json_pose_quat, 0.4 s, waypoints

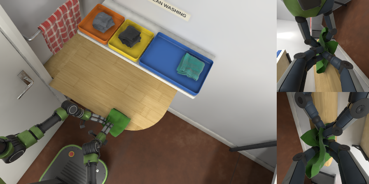R 446 -85 18, 93 0 -36, 36 0 93, 0, tips 0 -9 147, 12 5 148, -12 7 148. L 443 -35 29, 26 -93 -27, -8 26 -96, 0, tips 0 7 145, 12 -7 146, -12 -5 146. Base. Camera 246 -245 1284, 37 9 -93, 50 -86 11
{"right": {"position": [0.446, -0.085, 0.018], "rotation": [0.401, 0.582, 0.583, 0.400], "gripper": 0.000, "thumb": [0.000, -0.009, 0.147], "index": [0.012, 0.005, 0.148], "middle": [-0.012, 0.007, 0.148]}, "left": {"position": [0.443, -0.035, 0.029], "rotation": [0.083, -0.110, 0.791, -0.596], "gripper": 0.000, "thumb": [0.000, 0.007, 0.145], "index": [0.012, -0.007, 0.146], "middle": [-0.012, -0.005, 0.146]}, "base": [0.000, 0.000, 0.000]}

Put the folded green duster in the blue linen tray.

{"right": {"thumb": [0.000, 0.012, 0.137], "index": [0.012, -0.010, 0.140], "middle": [-0.012, -0.010, 0.140]}, "left": {"position": [0.443, -0.033, 0.034], "gripper": 0.017, "thumb": [0.000, 0.018, 0.145], "index": [0.012, -0.017, 0.146], "middle": [-0.012, -0.017, 0.147]}}
